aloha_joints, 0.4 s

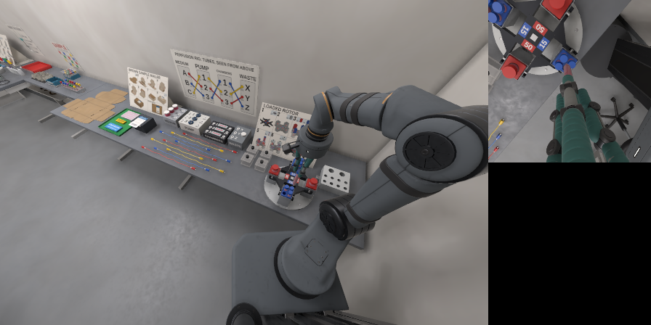R joints 50 -65 -8 126 -22 72 32, 376 -75 1097, 2 -3 -100, -59 -80 1, 19. Torso joints 806. Base. Camera 15 165 1632, 61 -3 -79, -5 -100 0
[0.879, -1.127, -0.139, 2.207, -0.380, 1.249, 0.556, 0.15, 0.806, 0.000, 0.000, 0.000]

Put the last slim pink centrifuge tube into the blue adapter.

[0.812, -1.161, -0.122, 2.315, -0.324, 1.102, 0.704, 0.11, 0.806, 0.000, 0.000, 0.000]
